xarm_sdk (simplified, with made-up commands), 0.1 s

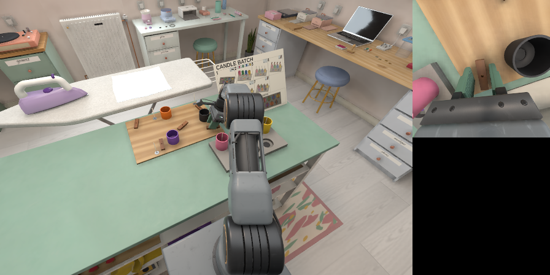R 605 -190 39, 9 36 -93, 96 -27 -1, 31. Base. Head -26 48. Camera 11 132 687, 60 -29 -74, -44 -90 0
arm.set_servo_cartesian([604.9, -190.4, 39.2, -179.6, -21.6, 74.4])
arm.set_gripper_position(285)
base.move(0.0, 0.0, 0.0)
head.move(-26.0, 48.0)

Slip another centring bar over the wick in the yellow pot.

arm.set_servo_cartesian([604.4, -189.1, 28.0, -179.6, -21.8, 74.0])
